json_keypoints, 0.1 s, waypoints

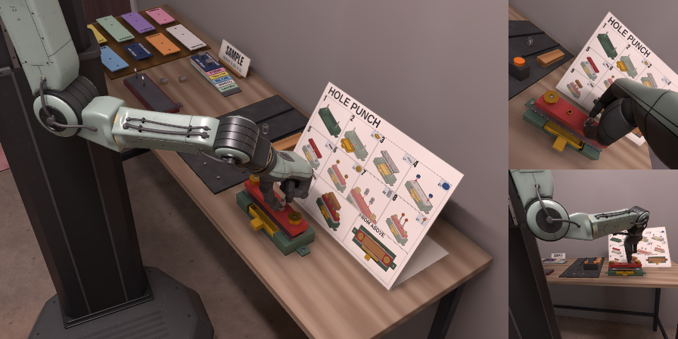R 288 406 82, 0 0 -100, -18 98 0, 8, tips 19 36 148, 21 74 150, 8 54 78, -13 51 69. Base. Camera 1073 6 921, -70 30 -65, 39 92 0
{"arm": {"points": [288.8, 405.4, 201.5, 290.8, 391.8, 81.5, 285.7, 419.6, 81.6], "thumb": [19.5, 36.3, 148.5], "index": [21.1, 73.8, 150.1], "middle": [8.0, 53.6, 77.5], "ring": [-13.5, 50.6, 69.3]}, "base": [0.0, 0.0, 0.000]}

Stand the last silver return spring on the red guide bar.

{"arm": {"points": [288.2, 406.2, 202.3, 291.2, 388.8, 82.4, 285.4, 422.1, 82.2], "thumb": [19.6, 33.8, 148.4], "index": [20.5, 78.5, 150.1], "middle": [8.1, 53.6, 85.6], "ring": [-13.4, 48.5, 77.4]}, "base": [-0.1, 0.0, 0.000]}
